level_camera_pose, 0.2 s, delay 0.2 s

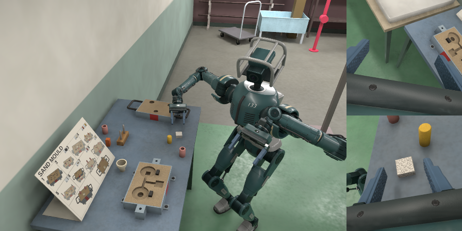R 36 988 1393, 1 58 -82, -100 0 -2, 62. L 287 742 825, -61 57 -54, -66 0 75, 110. Base. Camera 1067, 0 56 83, 100 -1 0
R509747598501558418400500498062 L572686456439557446434500575110 B500500500

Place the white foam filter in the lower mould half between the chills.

R510751595502558418400500498062
